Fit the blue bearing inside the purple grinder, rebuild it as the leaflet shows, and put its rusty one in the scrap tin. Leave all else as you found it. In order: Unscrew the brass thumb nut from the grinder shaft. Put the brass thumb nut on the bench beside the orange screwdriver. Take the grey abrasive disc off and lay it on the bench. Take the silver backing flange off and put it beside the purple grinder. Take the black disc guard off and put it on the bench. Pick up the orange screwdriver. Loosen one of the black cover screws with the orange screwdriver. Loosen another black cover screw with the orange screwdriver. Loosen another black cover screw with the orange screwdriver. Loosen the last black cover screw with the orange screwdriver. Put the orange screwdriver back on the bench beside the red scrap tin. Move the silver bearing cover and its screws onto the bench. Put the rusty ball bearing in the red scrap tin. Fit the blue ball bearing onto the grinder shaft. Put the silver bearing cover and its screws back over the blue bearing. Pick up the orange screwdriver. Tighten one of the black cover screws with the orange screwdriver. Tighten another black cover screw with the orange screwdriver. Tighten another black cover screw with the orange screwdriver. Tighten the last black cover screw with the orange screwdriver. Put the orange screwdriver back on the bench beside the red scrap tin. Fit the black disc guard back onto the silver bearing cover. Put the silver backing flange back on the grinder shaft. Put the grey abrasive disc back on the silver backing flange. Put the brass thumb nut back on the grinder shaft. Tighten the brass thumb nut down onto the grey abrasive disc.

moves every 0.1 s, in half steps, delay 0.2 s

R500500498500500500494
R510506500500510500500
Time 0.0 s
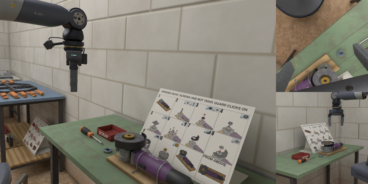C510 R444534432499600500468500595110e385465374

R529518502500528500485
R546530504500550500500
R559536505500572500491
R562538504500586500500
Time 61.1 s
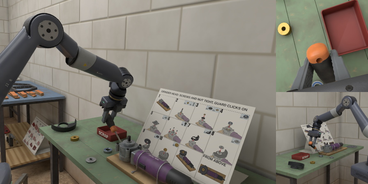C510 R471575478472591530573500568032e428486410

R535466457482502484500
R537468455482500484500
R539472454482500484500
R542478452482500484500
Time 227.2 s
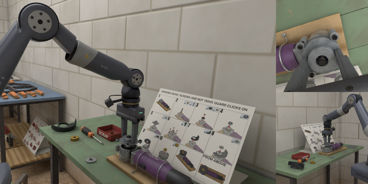C510 R496580437500600500433500574047e431483400

R498508498
R500508500
R500506500
R500506498
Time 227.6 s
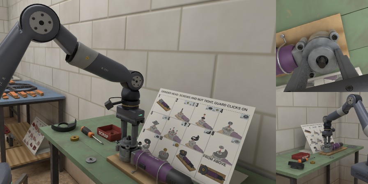C510 R496582437500600500433500574047e432484400

R497508497
R498508498
R500504498
hold
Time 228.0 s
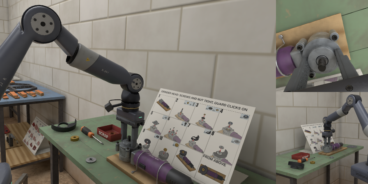C510 R496584437500600500433500574047e432484401

R500500498
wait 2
R500500498500508500500
R500498498500516500500
R500498498500514500500
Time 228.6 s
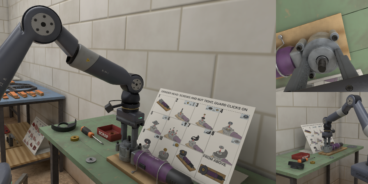C510 R496584437500600500435500576047e432485401

R498498498500508500512
hold
hold
hold
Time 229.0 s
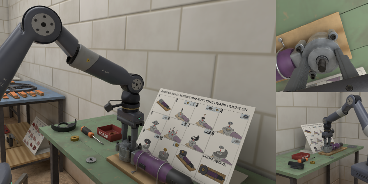C510 R496584437500600500438500579057e432485401

hold
hold
R500478498
R500458498502498500500
R496444501502492500500
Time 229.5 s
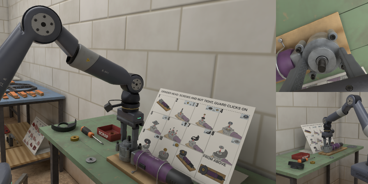C510 R496584437500600500439500579060e432484401

R490446508500482500500
R470464531498456500500
R451486556500432500500
R436504572500426500500
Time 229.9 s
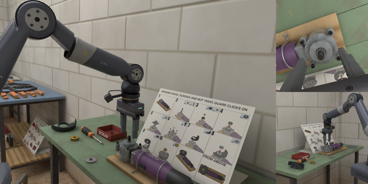C510 R493573440500600500426500568060e427481400

R433512575500430500497
R435516574500436500500
R433520575500440500500
R435522574500444500500
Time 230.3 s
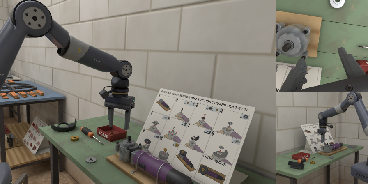C510 R481575454500600500403500526057e422481406

R435522574500444500500
R435522574502446500500
R434524572502448500500
R434526572500450500500
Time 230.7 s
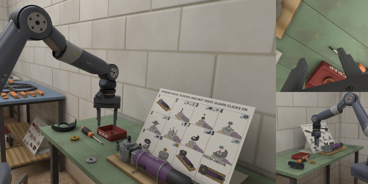C510 R465580473500600500402500478057e418483415

R436526570500454500500
R441526566500458502500
R449524557500464502500
R460518542502474500500
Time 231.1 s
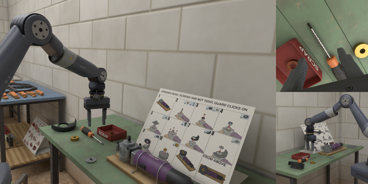C510 R453586487501600499414500448057e414488425

R473510527502484500500
R487504513
hold
R500498498
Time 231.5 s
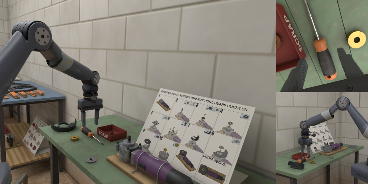C510 R446589495500600500425500434057e412491430

hold
R500500500500500500497
R492516508
R484532518
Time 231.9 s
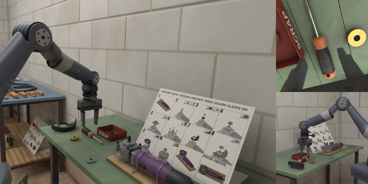C510 R446589495500600500425500434056e412491430

R480536521
R482534518502502500500
R483530516
R483528516
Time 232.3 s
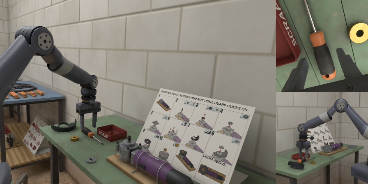C510 R443596499500600500425500434054e412495434

R485524514
R488520511
R493510506
hold
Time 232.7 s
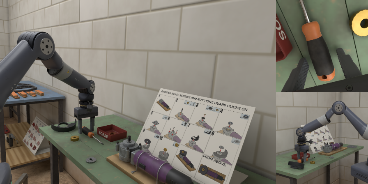C510 R439602503500600500424500435054e411499438

hold
R500498498500500500460
R500498498500500500460
R500498498500500500460
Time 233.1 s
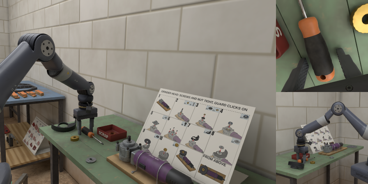C510 R439603504500600500424500435049e411499438

R500498498500500500460
hold
hold
hold
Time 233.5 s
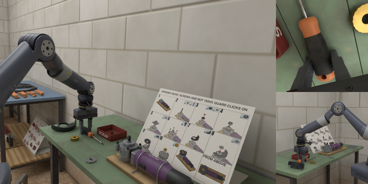C510 R439603504500600500424500435032e411499438

hold
R500480498
R503458495503498503500
R512438489508498508500
R522428481513500511500
R540426468518500516500
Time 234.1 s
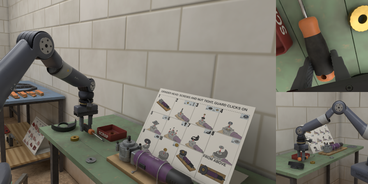C510 R440595503497600503425500434032e411495435

R552434458521498520500
R563444451523498521500
R566454448525498521500
R564466449525498521500
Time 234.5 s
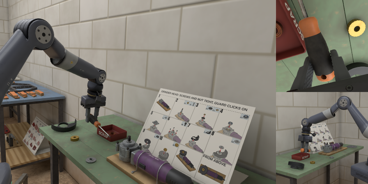C510 R450581495483597518425500434032e417487422

R559478454523498521500
R543498464518498516500
R527514475513498511500
R514522482508500506500
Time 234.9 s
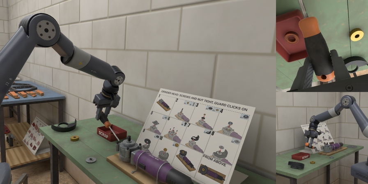C510 R463578485468588535426500432032e427487414

R511524487
R504514491
hold
hold
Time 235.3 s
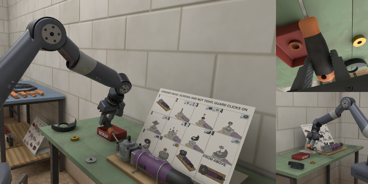C510 R465582483466586537426500433032e430489414

hold
R506494492498500498500
R511490485
R513484483497500497500
R513480483494500493500
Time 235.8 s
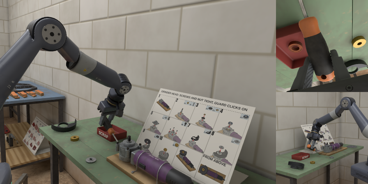C510 R466581483467587536426500433032e430489413

R518474480490500490500
R521468475487500489500
R524464470487500487500
R527462467486500485500
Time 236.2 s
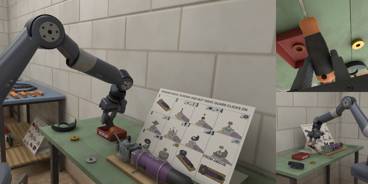C510 R470577479471590532426500433032e429487411

R532462462482500486500
R535466457480500486500
R539470454482500484500
R539472454482500482500
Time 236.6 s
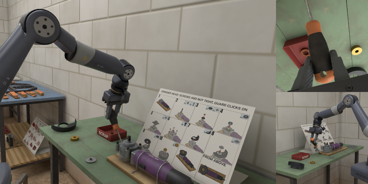C510 R476569472479595523426500432032e427485409

R539478454482500484500
R539482452482500484500
R540486452482500484500
R539488454484500483500
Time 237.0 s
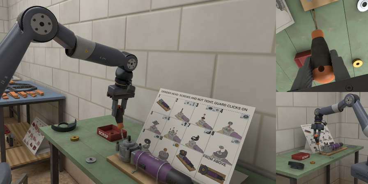C510 R484564463489599511426500432032e427483406

R532494462484500485500
R521500473490500490500
R511508485
R504512491
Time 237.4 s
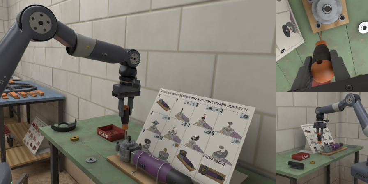C510 R491563455499600502426500432032e427483405

hold
R500508498498500498500
hold
hold
